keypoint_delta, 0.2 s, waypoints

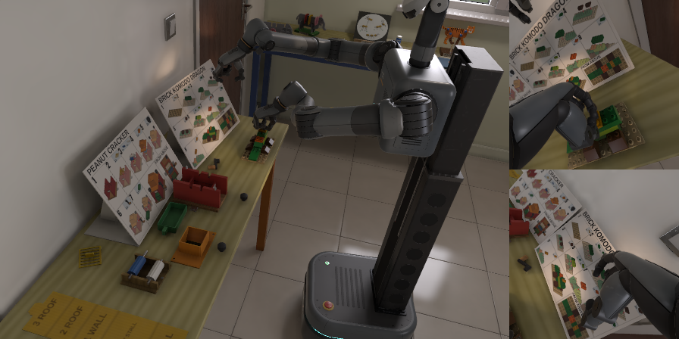R -52 724 1562, 0 100 0, -99 0 -17, 29, tips 18 15 108, 27 77 109, 6 44 75, -13 40 67. L 94 906 1515, -1 100 1, 99 1 -13, 0, tips 16 -40 105, 24 -49 107, 6 -43 69, -13 -40 61. Camera 977, 4 59 81, 100 -7 0

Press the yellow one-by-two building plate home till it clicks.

R497501502506500500497500499t500500500i500500500m500500500r500500500 L499498500505500497496501498t501494499i499505498m500500497r500500498
